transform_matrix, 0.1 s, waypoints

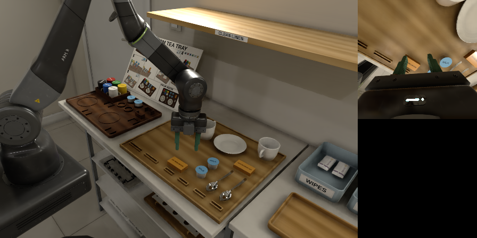R 444 -281 924, 0 1 -100, 63 -77 -1, 53. Base. Camera -119 -700 1459, 66 54 -52, 65 -76 4
matrix: 0.773 0.634 0.001 0.444 0.634 -0.773 0.007 -0.281 0.005 -0.005 -1.000 0.924; gripper: 0.053
base: 0.000 0.000 0.000

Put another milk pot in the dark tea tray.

matrix: 0.774 0.634 -0.001 0.419 0.634 -0.774 -0.006 -0.351 -0.005 0.004 -1.000 0.920
